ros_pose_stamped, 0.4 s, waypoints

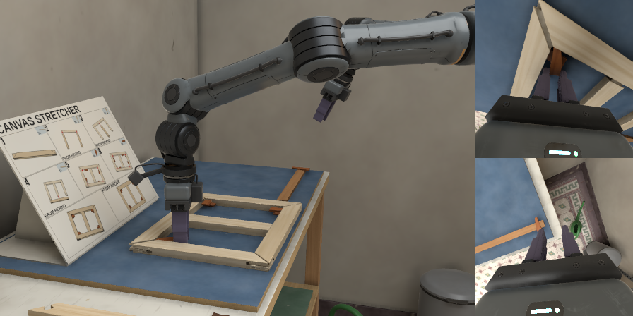R 578 -209 183, 42 4 -91, 9 -100 0, 32. L 565 520 32, -2 -1 -100, 51 -86 0, 19. Base. Camera -83 1345 460, 51 -82 -24, -85 -53 1
right_pose: {position: {x: 0.5777, y: -0.2090, z: 0.1834}, orientation: {x: -0.976, y: -0.042, z: -0.215, w: 0.009}}
right_gripper: {position: 0.0322}
left_pose: {position: {x: 0.5649, y: 0.5200, z: 0.0320}, orientation: {x: 0.964, y: 0.267, z: -0.009, w: 0.002}}
left_gripper: {position: 0.0194}
base: {forward: 0.0000, left: 0.0000, turn_left: 0.000}

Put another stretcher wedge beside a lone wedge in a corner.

right_pose: {position: {x: 0.5775, y: -0.2083, z: 0.1838}, orientation: {x: -0.976, y: -0.041, z: -0.214, w: 0.013}}
left_pose: {position: {x: 0.5650, y: 0.5203, z: 0.0324}, orientation: {x: 0.964, y: 0.267, z: -0.008, w: 0.002}}
left_gripper: {position: 0.0343}
base: {forward: 0.0004, left: -0.0002, turn_left: 0.000}
